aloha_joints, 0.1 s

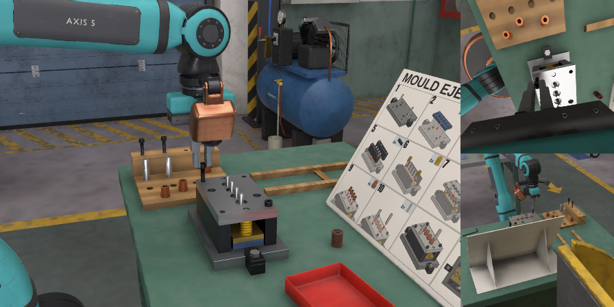R joints -12 -30 128 0 83 101, 346 61 127, 0 0 -100, 100 2 0, 11. Camera 171 -744 431, 26 91 -34, 96 -27 -1
[-0.213, -0.524, 2.226, -0.002, 1.440, 1.766, 0.10]

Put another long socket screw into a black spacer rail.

[-0.212, -0.523, 2.238, -0.001, 1.428, 1.766, 0.00]
